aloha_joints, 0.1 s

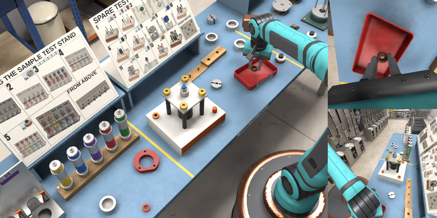R joints 41 -11 122 0 69 38, 410 -299 49, 0 1 -100, 98 19 0, 26. Camera 134 782 1216, 35 -49 -80, -86 -50 -7
[0.709, -0.190, 2.135, 0.004, 1.200, 0.667, 0.24]

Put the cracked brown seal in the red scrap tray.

[0.709, -0.178, 2.170, 0.004, 1.150, 0.667, 0.00]
